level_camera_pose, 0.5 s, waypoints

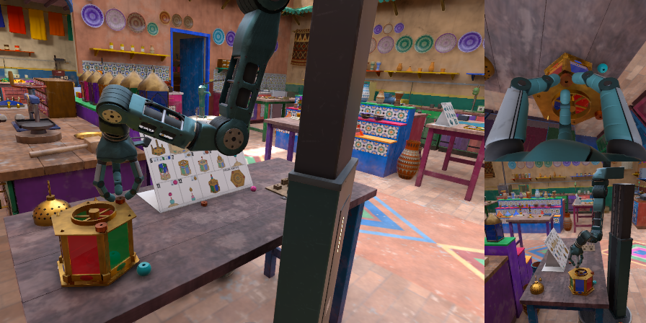R -296 306 680, 0 100 0, 46 0 -89, 25, tips 0 -19 150, 19 11 151, -19 11 152. Base. Camera 466, 2 29 96, 100 -6 0
R426577420500600500546500411025t500500500i500500500m500500500 B500500500

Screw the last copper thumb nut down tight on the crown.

R435569436493600500531502405031t500495502i502501501m499501500
